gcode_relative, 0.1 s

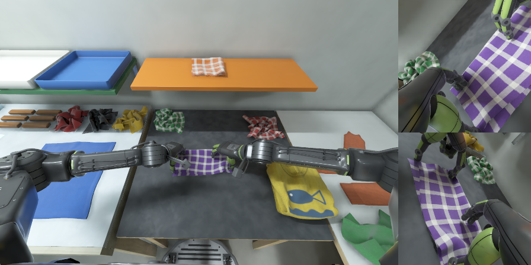R 451 -92 21, 8 9 -99, 67 73 12, 70, tips 15 4 124, 24 89 125, 6 89 125, -9 40 65, -22 40 58. L 450 102 16, 1 0 -100, -95 30 -1, 78, tips 15 0 125, 24 -93 125, 6 -93 125, -10 -40 66, -21 -39 60. Base. Camera 101 1 609, 66 1 -75, 2 -100 0

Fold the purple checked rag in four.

T1 G91 G1 X-0.9 Y-2.7 Z0.9 A0.7 B-0.5 C0.0 S71.8
T1 M100 (little) -0.1 -1.1 0.6
T2 G91 G1 X0.0 Y0.0 Z0.0 A0.0 B0.0 C0.0 S77.8
